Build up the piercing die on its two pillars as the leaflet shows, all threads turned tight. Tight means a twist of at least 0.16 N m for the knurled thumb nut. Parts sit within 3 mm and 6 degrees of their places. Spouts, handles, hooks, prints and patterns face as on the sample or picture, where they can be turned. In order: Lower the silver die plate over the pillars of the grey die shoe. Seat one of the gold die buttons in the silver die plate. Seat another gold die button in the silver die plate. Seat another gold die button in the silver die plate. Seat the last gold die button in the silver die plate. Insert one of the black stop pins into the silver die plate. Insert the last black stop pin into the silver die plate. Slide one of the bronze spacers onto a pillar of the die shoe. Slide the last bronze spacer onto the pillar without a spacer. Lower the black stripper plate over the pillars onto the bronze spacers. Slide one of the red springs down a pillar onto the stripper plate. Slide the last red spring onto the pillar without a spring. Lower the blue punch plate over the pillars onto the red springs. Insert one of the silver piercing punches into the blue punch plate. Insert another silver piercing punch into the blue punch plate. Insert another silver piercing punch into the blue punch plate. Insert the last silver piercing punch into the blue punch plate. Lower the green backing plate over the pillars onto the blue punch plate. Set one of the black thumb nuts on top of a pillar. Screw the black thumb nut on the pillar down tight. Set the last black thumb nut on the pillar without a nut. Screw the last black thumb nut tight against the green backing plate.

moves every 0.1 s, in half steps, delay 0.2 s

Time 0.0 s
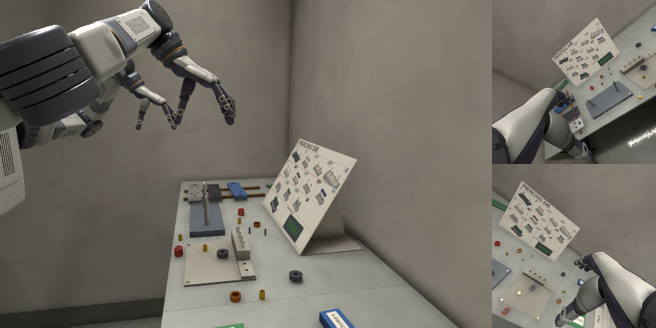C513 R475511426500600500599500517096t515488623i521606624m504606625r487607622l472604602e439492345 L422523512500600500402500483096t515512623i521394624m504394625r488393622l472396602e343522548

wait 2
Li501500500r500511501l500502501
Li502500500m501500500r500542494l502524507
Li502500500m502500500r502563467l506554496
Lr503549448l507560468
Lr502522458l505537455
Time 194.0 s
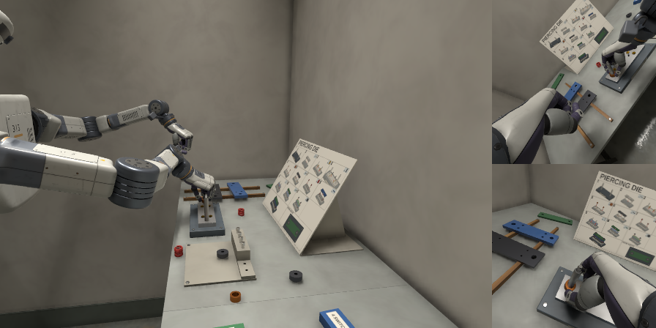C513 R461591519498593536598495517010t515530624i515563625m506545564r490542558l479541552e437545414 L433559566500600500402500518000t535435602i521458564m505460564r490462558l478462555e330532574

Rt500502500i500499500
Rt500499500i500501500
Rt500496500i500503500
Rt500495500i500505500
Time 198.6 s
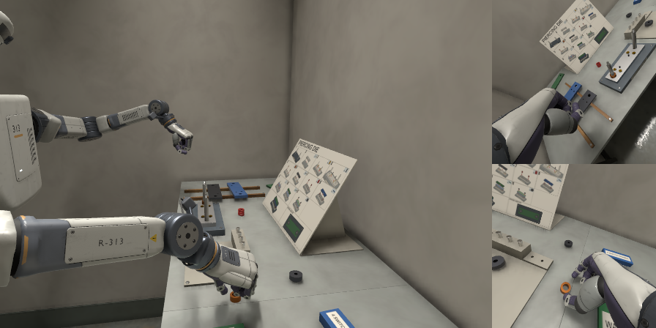C513 R494596392498593538599496516021t515522624i515572625m507543574r490540566l478539559e412532316 L433559566500600500402500518000t535435602i521458564m505460564r490462558l478462555e330532574

R501500502
R499506509
R499514515
R498522513
R498524507t500505500i500496500
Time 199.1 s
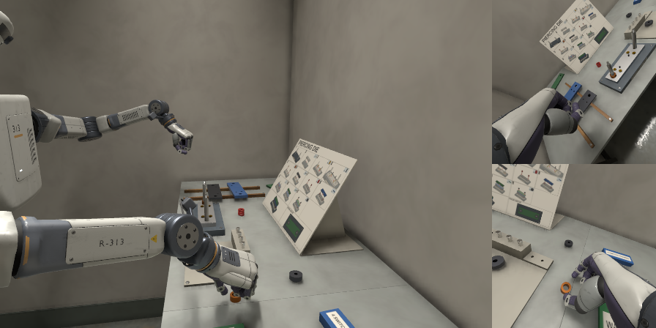C513 R494597393498593538599496516021t515522624i515572625m507543574r490540566l478539559e413533316 L433559566500600500402500518000t535435602i521458564m505460564r490462558l478462555e330532574

R498520501
R500512500i500496500
Rl501500500
Rt500506499i500494499m500500498r500500498l501500498
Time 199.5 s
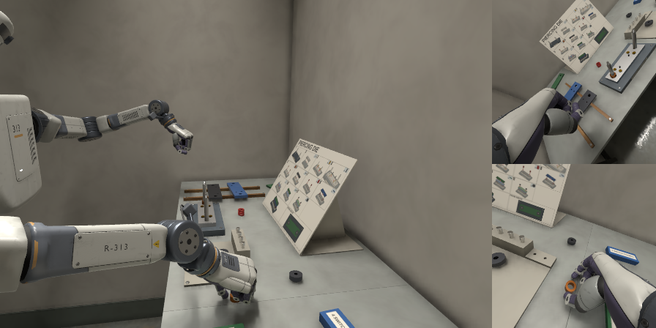C513 R494601394498593538599496516014t515527624i515568625m507543574r490540566l478539559e413535317 L433559566500600500402500518000t535435602i521458564m505460564r490462558l478462555e330532574

Rt500507499i500493499m500500497r500500497
Rm500500497r500500497l501500497
Rt501504499i501496499m500500497r500500497
Rt501506499i501494499m500500497r500500497l500500498
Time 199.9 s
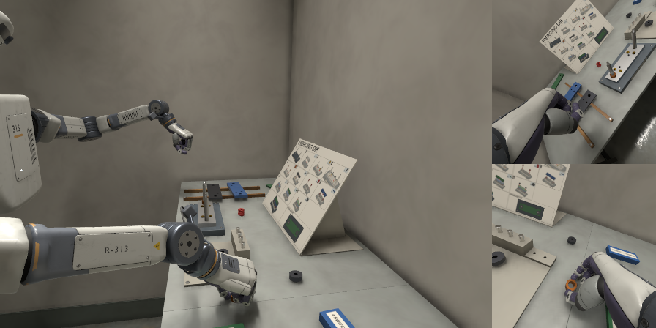C513 R494601395498593538599496516009t515530624i515564625m507543571r490540564l479539557e413535317 L433559566500600500402500518000t535435602i521458564m505460564r490462558l478462555e330532574

Rm500500497r500500497l500500498
Rt500506499m500500497r500500497l500501498
Rm500500497l500501498
Ri501494498m500501498r500501498
